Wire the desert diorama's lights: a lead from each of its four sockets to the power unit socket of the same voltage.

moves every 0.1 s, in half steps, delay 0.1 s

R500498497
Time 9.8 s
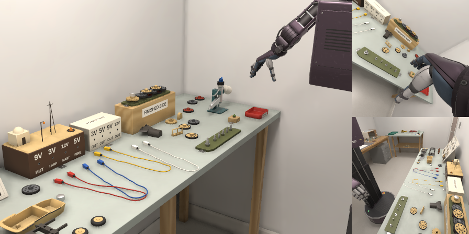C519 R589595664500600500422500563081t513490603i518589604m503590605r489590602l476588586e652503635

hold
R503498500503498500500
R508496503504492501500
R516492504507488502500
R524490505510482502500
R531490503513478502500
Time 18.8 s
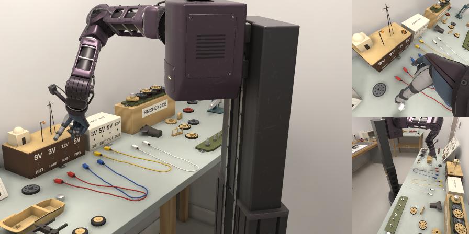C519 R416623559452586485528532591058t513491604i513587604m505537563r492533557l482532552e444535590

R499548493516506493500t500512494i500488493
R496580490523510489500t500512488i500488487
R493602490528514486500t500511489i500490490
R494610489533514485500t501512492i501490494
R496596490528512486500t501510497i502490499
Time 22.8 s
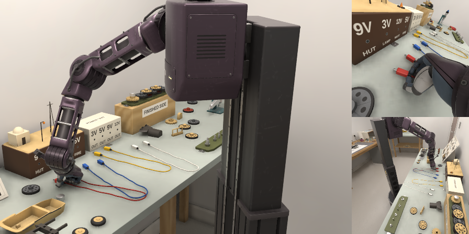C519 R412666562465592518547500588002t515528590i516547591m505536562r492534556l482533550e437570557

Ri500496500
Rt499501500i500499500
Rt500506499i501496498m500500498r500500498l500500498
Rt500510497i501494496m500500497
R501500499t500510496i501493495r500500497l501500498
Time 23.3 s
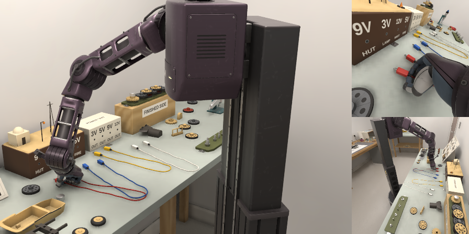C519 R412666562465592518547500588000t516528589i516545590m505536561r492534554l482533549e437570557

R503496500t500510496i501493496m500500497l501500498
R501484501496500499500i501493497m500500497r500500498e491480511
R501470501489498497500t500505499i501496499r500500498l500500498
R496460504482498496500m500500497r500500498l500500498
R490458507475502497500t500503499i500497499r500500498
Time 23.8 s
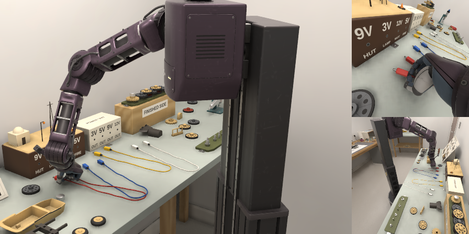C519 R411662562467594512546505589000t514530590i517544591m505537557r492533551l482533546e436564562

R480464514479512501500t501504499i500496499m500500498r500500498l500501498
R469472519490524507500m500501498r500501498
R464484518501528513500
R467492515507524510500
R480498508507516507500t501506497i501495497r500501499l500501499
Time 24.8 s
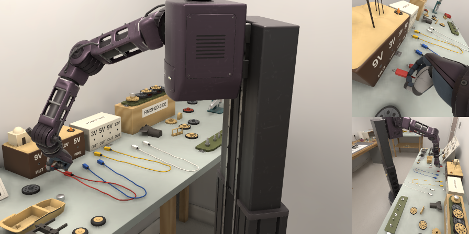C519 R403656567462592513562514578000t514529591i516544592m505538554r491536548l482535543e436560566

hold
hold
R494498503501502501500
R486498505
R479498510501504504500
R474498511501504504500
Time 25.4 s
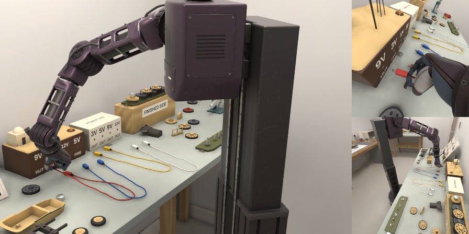C519 R400656568462591515563514577000t514529591i516544592m505538554r491536548l482535543e435561565

R476498512
R480498511
R484498510
R486498508
R484496510t502506497i501495497
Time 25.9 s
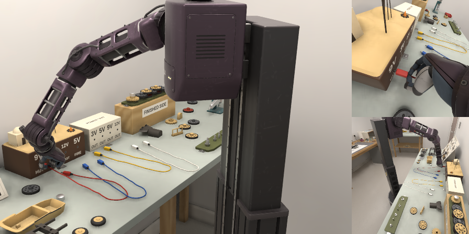C519 R396656571461591515563514576000t514530591i516544592m505538554r491536548l482535543e435562563

R480496511t501507497i501493496
R479496510t501508496m500500499
R479498510t502509496i502491495
R484498507t502509495i502490494
Rt502510495i502489494
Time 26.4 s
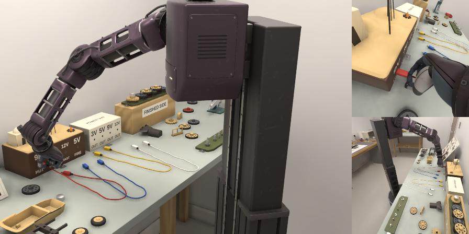C519 R394656572461591515563514576000t513531590i516545592m505538553r491536548l482535543e436563562

hold
Ri502489493
Rr500501499
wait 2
R489496506t502508496i502490494m500500501r500500501
R493496504t501502498i500498497m500499504l500500502
R497496500t501495500i499506499m500500506r500499504l501498503
R500496500t501492501i499509499m500500508r500498504l501498506
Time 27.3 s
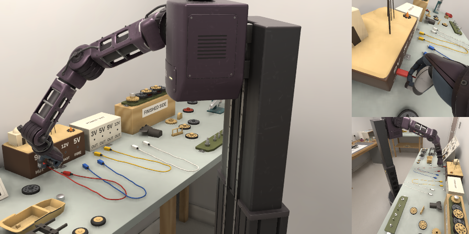C519 R394656572461591515563515576000t513531590i516546592m505537555r491536548l482535544e435563563

R501496499t502492501i499509500m500500506
R503496497t502493501m500499503r500500502
R504488496i500502501m500500501r500500502
R511476494t500499500m500500501l500500501
R520456495501498499500t500501500i500499500r500500502
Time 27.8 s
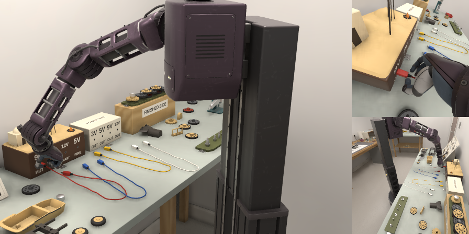C519 R394654571461591515563514576011t515522590i515556592m505536562r491535553l482533549e435561564

R535440496503494497500
R561440502507482496500
R589454508511472492500t500501500r500499501e512448555
R604492513516464490500e514480537
R600528514516464490500e513512516
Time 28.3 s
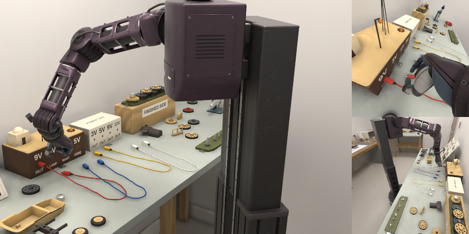C519 R408643572462591515553508585010t515524591i515555592m505537562r492534555l482533550e437549576

R575548511510474493500
R547544505507486496500
R521528502503494497500
R507510499
hold
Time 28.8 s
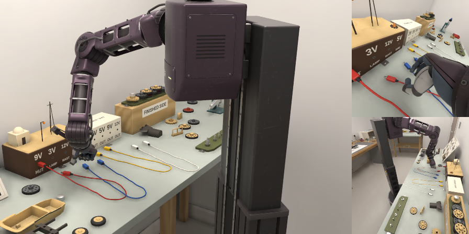C519 R421652574464592515538500592009t515524591i515555592m505537562r492534555l482533550e438555575

hold
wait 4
R500498500
hold
hold
hold
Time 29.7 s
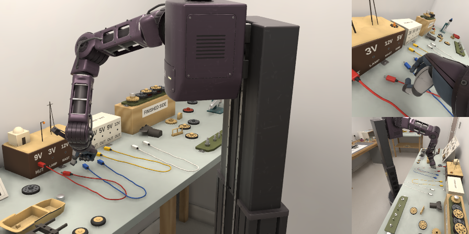C519 R421651574464592515538500592009t515524591i515555592m505537562r492534555l482533550e438555575

R494512500501498501500
R486526505
R476542510500496500500
R473552512499496499500e513544487
R479552510e516546487
R487544507499498501500e519546490
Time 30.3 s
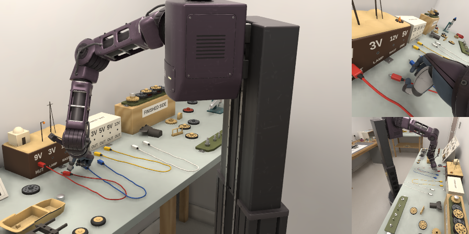C519 R416660577464592515536500593009t515524591i515555591m505537563r492534555l482533550e440563572

R496530501e513530493
R500520500e511522497
Re506510500
R501504499
hold
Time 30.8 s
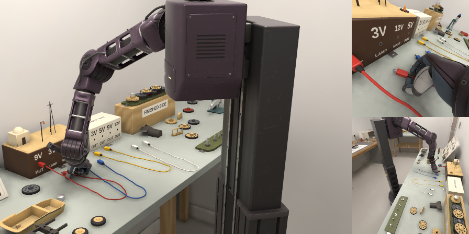C519 R415666577463592514536500593009t515524590i515555591m505537562r492534555l482533550e442568571

hold
Rt499500501i500500501
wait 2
Rt499504501i500496501
hold
Ri500496500
Ri500495500
Rt499502500
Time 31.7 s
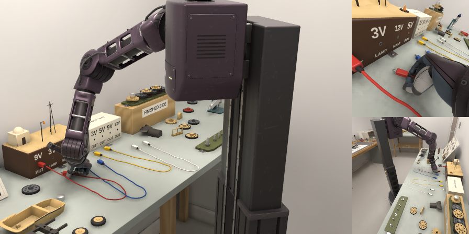C519 R415666577463592514536501593004t515527590i515551591m505537563r492534555l482533550e442568571

Rt499497500i500496500
Ri500496500
Ri500496500
Ri500496501
Rt499500500i500499500
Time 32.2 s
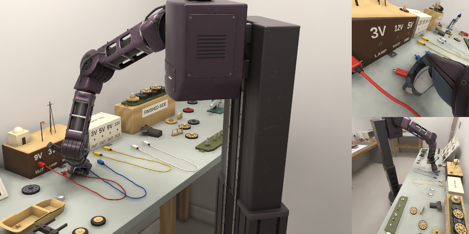C519 R415666578463592514536500593003t515526590i516545591m505537563r492534555l482533550e442568571

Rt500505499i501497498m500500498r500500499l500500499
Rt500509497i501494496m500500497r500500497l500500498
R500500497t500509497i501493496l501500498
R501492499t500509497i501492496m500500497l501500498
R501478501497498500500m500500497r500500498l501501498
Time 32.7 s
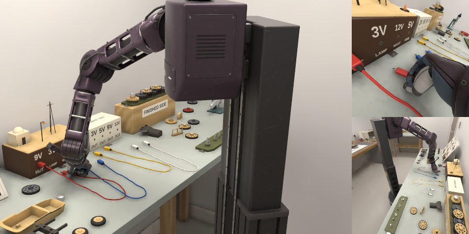C519 R414666577463592514536501593000t515529589i516543590m505537560r492534553l482533548e442568571

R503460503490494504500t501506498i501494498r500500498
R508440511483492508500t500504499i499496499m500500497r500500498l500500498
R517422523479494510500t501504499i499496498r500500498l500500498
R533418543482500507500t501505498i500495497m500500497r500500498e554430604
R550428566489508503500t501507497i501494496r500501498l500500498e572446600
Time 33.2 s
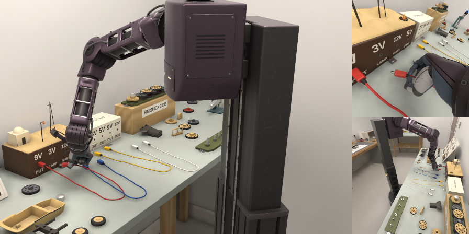C519 R416653580458591502531513594000t514529590i516543592m506537555r492534550l482533545e447554588

R565450587497516500500t501508497i501493496m500501498l500501498
R575476603501520499500t502509496i502492495r500501499
R581494611501522499500t502510496i501491494m500501499r500501499
R585500616500522497500t502508497i500492495l500501499e583482553
R586500617501522499500t502505498i501495497e579480546
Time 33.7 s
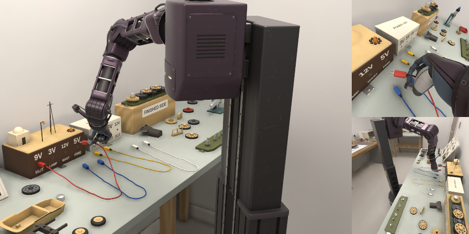C519 R433645603459591505544515588000t514530590i517543591m506538553r492535548l482534543e466546605

R585498618503522497500r500501499
R576506610501522499500
R565520601500518497500t501505498i499495497l500500501
R544536588500514497500
R522544579501508499500t501506497i499494496
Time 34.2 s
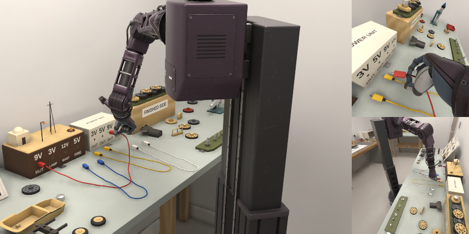C519 R451648631462592512559514580000t514530590i517543592m506538553r492536547l481535543e476544610

R505542562t502507497i502493495
R497530542t502508497i502492495
R497516523t502509496i502491494l500500499
R500506508t502510495
Rt502507497i502493496
